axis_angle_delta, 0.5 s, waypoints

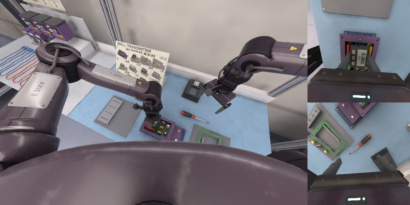R 386 -289 233, 0 0 -100, 87 50 0, 110. L 331 6 97, 0 0 -100, 91 -41 0, 51. Base. Head 0 60. Camera 123 -2 698, 49 0 -87, 0 -100 0

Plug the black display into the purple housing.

right position: -0.1 0.0 0.1; rotation: -0.64 -0.75 -0.17 0.1
left position: -0.1 0.0 0.1; rotation: -1.00 0.10 0.01 0.5; gripper: 6.4
base: 0.0 0.0 0.0
